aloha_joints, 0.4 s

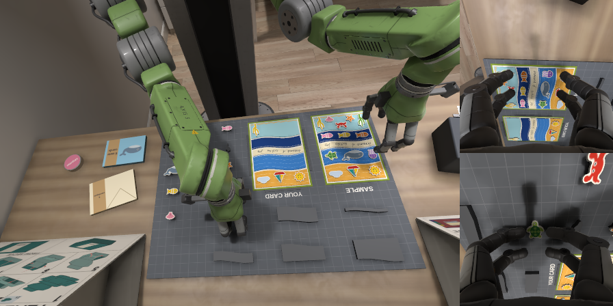R joints -25 24 36 36 146 115 -13, 572 48 816, 0 8 -100, -100 1 0, 29, tips 19 -23 131, 18 22 131, -18 22 131, -18 -22 131. L joints 31 -14 62 69 68 -157 -143, 422 402 880, 0 0 -100, 100 0 0, 76, tips 18 46 147, 18 -46 147, -18 -46 147, -18 46 147. Torso joints 694. Base. Camera 730 114 1415, -47 -11 -88, 3 99 -15
[0.540, -0.250, 1.080, 1.200, 1.187, -2.743, -2.492, 0.60, 0.018, 0.046, 0.147, 0.018, -0.046, 0.147, -0.018, -0.046, 0.147, -0.018, 0.046, 0.147, -0.428, 0.411, 0.628, 0.635, 2.555, 2.002, -0.224, 0.23, 0.019, -0.023, 0.131, 0.018, 0.022, 0.131, -0.018, 0.022, 0.131, -0.018, -0.022, 0.131, 0.694, 0.000, 0.000, 0.000]

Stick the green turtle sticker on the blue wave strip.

[0.540, -0.250, 1.080, 1.200, 1.188, -2.743, -2.492, 0.61, 0.018, 0.046, 0.147, 0.018, -0.046, 0.147, -0.018, -0.047, 0.147, -0.018, 0.046, 0.147, -0.429, 0.410, 0.629, 0.636, 2.554, 2.002, -0.223, 0.14, 0.019, -0.019, 0.131, 0.018, 0.016, 0.131, -0.018, 0.015, 0.131, -0.018, -0.016, 0.131, 0.694, 0.000, 0.000, 0.000]
